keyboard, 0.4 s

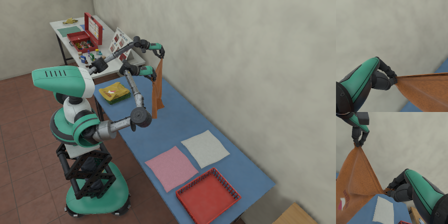R -43 850 1176, 42 89 20, 79 -46 40, 0, tips 14 39 125, 22 50 126, 4 49 126, -12 47 121, -27 49 110. L 15 849 1453, 43 89 14, -86 45 -22, 0, tips 17 -39 125, 22 -51 126, 8 -49 126, -13 -47 122, -27 -49 109. Base. Camera 1395, 5 70 71, 100 -7 0

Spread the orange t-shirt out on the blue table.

R> a20 f1 w4 k1 e1 j2 L> d15 w1 k1 e3 j3
